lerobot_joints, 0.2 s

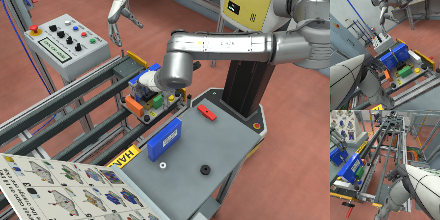R joints 44 65 -22 105 -96 82 -127, 564 -229 173, -25 46 -85, 96 -1 -29, 104, tips 9 -10 133, 25 112 135, 7 113 135, -11 113 131. L joints 94 52 -85 83 130 -57 -43, 701 112 166, -4 0 -100, -12 99 0, 85, tips 11 -1 134, 25 -102 136, 6 -103 135, -11 -99 131. Torso joints 701. Base. Camera 1049 573 815, -41 -48 -78, -77 64 0
{"right_j1.pos": 43.7, "right_j2.pos": 65.1, "right_j3.pos": -21.7, "right_j4.pos": 104.9, "right_j5.pos": -96.5, "right_j6.pos": 82.4, "right_j7.pos": -127.1, "right_grip.pos": 100, "right_thumb_x.pos": 8.8, "right_thumb_y.pos": -9.9, "right_thumb_z.pos": 133.1, "right_index_x.pos": 24.9, "right_index_y.pos": 112.2, "right_index_z.pos": 134.9, "right_middle_x.pos": 6.5, "right_middle_y.pos": 112.7, "right_middle_z.pos": 135.3, "right_ring_x.pos": -11.4, "right_ring_y.pos": 113.1, "right_ring_z.pos": 131.3, "left_j1.pos": 94.2, "left_j2.pos": 51.9, "left_j3.pos": -85.3, "left_j4.pos": 82.5, "left_j5.pos": 130.2, "left_j6.pos": -56.6, "left_j7.pos": -43.1, "left_grip.pos": 82, "left_thumb_x.pos": 10.5, "left_thumb_y.pos": -1.2, "left_thumb_z.pos": 133.9, "left_index_x.pos": 24.8, "left_index_y.pos": -101.5, "left_index_z.pos": 135.8, "left_middle_x.pos": 6.2, "left_middle_y.pos": -103.4, "left_middle_z.pos": 135.2, "left_ring_x.pos": -11.3, "left_ring_y.pos": -98.8, "left_ring_z.pos": 131.2, "t1.pos": 701.0, "forward.pos": 0.0, "left.pos": 0.0, "turn_left.pos": 0.0}

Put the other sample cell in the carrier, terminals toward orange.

{"right_j1.pos": 43.8, "right_j2.pos": 65.1, "right_j3.pos": -21.7, "right_j4.pos": 104.9, "right_j5.pos": -96.5, "right_j6.pos": 82.4, "right_j7.pos": -127.1, "right_grip.pos": 100, "right_thumb_x.pos": 8.8, "right_thumb_y.pos": -9.9, "right_thumb_z.pos": 133.1, "right_index_x.pos": 24.9, "right_index_y.pos": 112.2, "right_index_z.pos": 134.9, "right_middle_x.pos": 6.5, "right_middle_y.pos": 112.7, "right_middle_z.pos": 135.4, "right_ring_x.pos": -11.4, "right_ring_y.pos": 113.0, "right_ring_z.pos": 131.4, "left_j1.pos": 93.4, "left_j2.pos": 55.9, "left_j3.pos": -86.3, "left_j4.pos": 84.8, "left_j5.pos": 129.1, "left_j6.pos": -54.2, "left_j7.pos": -47.1, "left_grip.pos": 65, "left_thumb_x.pos": 12.5, "left_thumb_y.pos": -11.2, "left_thumb_z.pos": 133.9, "left_index_x.pos": 24.8, "left_index_y.pos": -91.7, "left_index_z.pos": 135.3, "left_middle_x.pos": 6.2, "left_middle_y.pos": -92.4, "left_middle_z.pos": 135.3, "left_ring_x.pos": -11.3, "left_ring_y.pos": -87.8, "left_ring_z.pos": 131.2, "t1.pos": 700.2, "forward.pos": 0.0, "left.pos": 0.0, "turn_left.pos": 0.0}
